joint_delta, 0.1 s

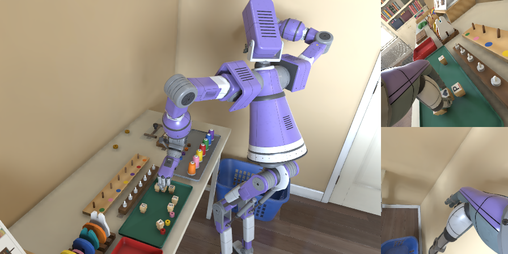R joints 23 115 18 111 102 -64 29, 452 -355 441, 0 0 -100, 100 0 0, 96, tips 15 -12 123, 21 106 124, 4 106 125, -13 107 122. L joints 54 108 -104 128 -144 65 -5, 62 519 47, 0 0 -100, 55 -83 0, 8, tips 15 -29 124, 15 -60 126, 7 -44 67, -10 -41 59. Torso joints 462. Base. Camera -760 1061 893, 68 -55 -48, -59 -80 8

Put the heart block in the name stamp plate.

R499500500499500500500500 L500563551561541528459492t502482494i503518494m500500498r500499498 B500500500
